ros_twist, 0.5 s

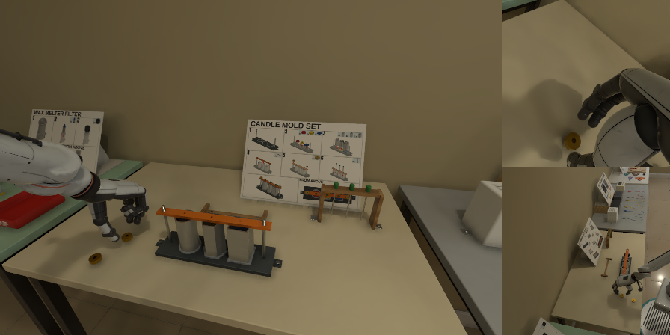R 418 262 50, 0 0 -100, 95 30 0, 54, tips 21 29 176, 34 104 178, 9 104 178, -14 57 94, -31 56 84. Base. Camera 157 -332 495, 77 46 -44, 51 -86 -2

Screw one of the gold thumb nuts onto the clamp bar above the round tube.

twist: {linear: {x: 0.001, y: -0.001, z: -0.055}, angular: {x: 0.00, y: 0.00, z: 0.00}}
gripper: {position: 0.038}
thumb: {thumb_x: 0.000, thumb_y: 0.005, thumb_z: 0.000}
index: {index_x: 0.000, index_y: -0.010, index_z: 0.000}
middle: {middle_x: 0.000, middle_y: -0.012, middle_z: 0.000}
ring: {ring_x: 0.000, ring_y: 0.000, ring_z: 0.000}
little: {little_x: 0.000, little_y: 0.000, little_z: 0.000}
cmd_vel: {linear: {x: 0.000, y: 0.000}, angular: {z: 0.000}}
